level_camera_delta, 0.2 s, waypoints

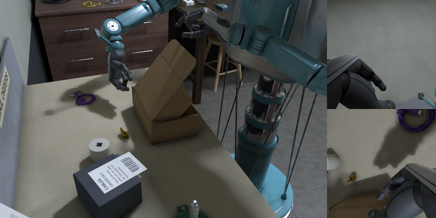R -116 480 849, 61 11 -79, -32 94 -12, 12, tips 15 28 125, 15 66 125, 6 43 74. L 60 293 842, -85 42 31, 49 86 17, 12, tips 15 -28 124, 15 -66 125, 7 -43 74. Base. Camera 577, 0 57 82, 100 -1 0

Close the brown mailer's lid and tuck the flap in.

R504500499499500503519t500487500i500513500m500500500 L507516504498500503504t500503500i500497500m500500500 B500500500
